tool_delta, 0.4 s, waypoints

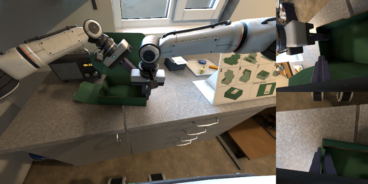R 40 380 320, 1 99 12, -100 1 5, 8. L 6 299 389, 67 74 -4, -74 67 5, 0. Base. Head -5 47. Camera 410, 0 73 68, 100 0 0

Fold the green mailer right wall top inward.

R500499503502498499492 L498484526504500496500 B500500500
